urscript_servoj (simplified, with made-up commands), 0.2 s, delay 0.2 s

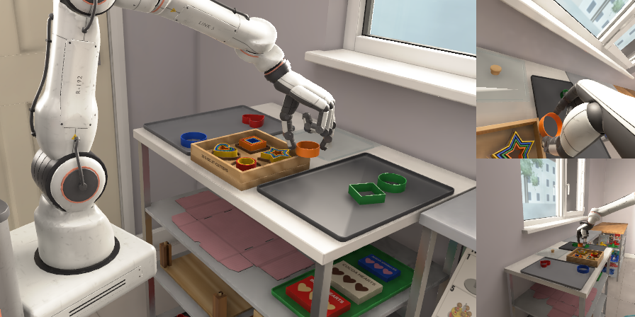R joints 15 3 110 -50 47 51, 599 -216 940, 2 -3 -100, 59 -81 4, 35, tips 22 27 177, 21 106 178, 9 62 102, -14 57 91, -30 55 82. Torso joints 384. Base. Camera -435 -804 1391, 72 57 -39, 63 -78 3
servoj([0.2533, 0.0586, 1.9274, -0.8780, 0.8225, 0.8862])
rq_move(190)
set_thumb([0.022, 0.027, 0.177])
set_index([0.021, 0.106, 0.178])
set_middle([0.009, 0.062, 0.102])
set_ring([-0.014, 0.057, 0.091])
set_little([-0.030, 0.055, 0.082])
set_torso([0.384])
set_base([0.000, 0.000, 0.0000])

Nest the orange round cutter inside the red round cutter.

servoj([0.1343, -0.1618, 2.1536, -0.9171, 0.8989, 0.9544])
rq_move(193)
set_thumb([0.021, 0.029, 0.177])
set_index([0.022, 0.104, 0.178])
set_middle([0.009, 0.062, 0.103])
set_little([-0.030, 0.056, 0.082])
